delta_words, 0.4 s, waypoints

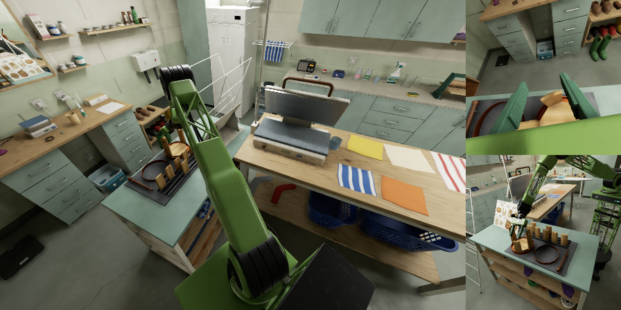R -549 758 1024, -77 59 25, 31 0 95, 60. Base. Camera 952, 0 69 72, 100 0 0

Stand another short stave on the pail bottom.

R right 27 up 36 near 28 tipnear 3 cw 19 tipright 2 close 5 B500500500
